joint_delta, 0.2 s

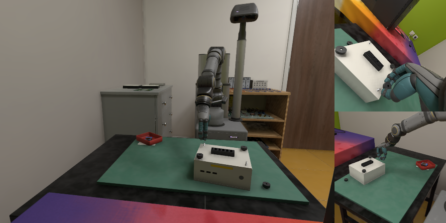R joints -3 14 -12 108 7 22 -6, 540 -56 783, 0 0 -100, 99 -14 0, 14, tips 13 25 104, 20 51 105, 6 53 105. Torso joints 336. Base. Camera 1182 -65 1010, -96 -19 -21, -20 98 0

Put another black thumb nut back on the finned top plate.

R495500501516500484509486t501509498i499496498m500495498 B500500500
